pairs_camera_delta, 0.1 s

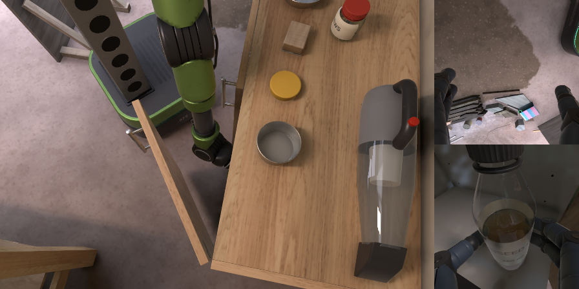R 104 192 926, 27 95 17, -96 29 -7, 46, tips 0 -31 144, 12 32 146, -12 33 146. L 66 -969 1217, 2 31 95, -83 54 -16, 126, tips 0 75 145, 12 -74 147, -12 -74 147. Camera 1460, -2 -31 -95

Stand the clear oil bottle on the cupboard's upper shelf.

R: position x=-1 y=+0 z=+5 rotation rx=+0.6 ry=+0.0 rz=+0.0 grip=-13 thumb thumb_x=+0 thumb_y=+3 thumb_z=+0 index index_x=+0 index_y=-3 index_z=+0 middle middle_x=+0 middle_y=-3 middle_z=-1 | L: position x=+0 y=+0 z=+0
